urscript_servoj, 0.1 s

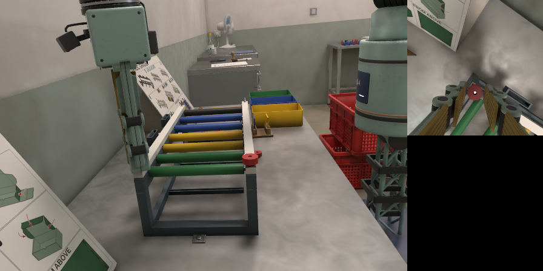R joints -46 73 33 0 75 -160, 792 791 167, 0 -1 -100, 44 -90 0, 35. Torso joints 235. Base. Camera 599 1302 372, 13 -94 -32, -99 -10 -9
servoj([-0.8052, 1.2762, 0.5683, -0.0038, 1.3011, -2.7860])
rq_move(205)
set_torso([0.235])
set_base([0.000, 0.000, 0.0000])

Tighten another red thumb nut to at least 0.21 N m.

servoj([-0.8052, 1.2758, 0.5692, -0.0038, 1.3005, -2.7855])
rq_move(234)
